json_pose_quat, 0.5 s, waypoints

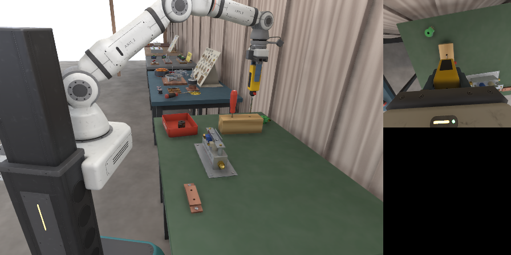R 420 -589 1101, -2 1 -100, -97 -25 2, 42. Base. Camera -617 -439 1310, 91 11 -41, 12 -99 2
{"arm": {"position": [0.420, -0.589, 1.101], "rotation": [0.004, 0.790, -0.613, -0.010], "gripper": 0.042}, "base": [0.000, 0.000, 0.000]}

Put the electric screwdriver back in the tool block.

{"arm": {"position": [0.421, -0.589, 1.061], "gripper": 0.032}}
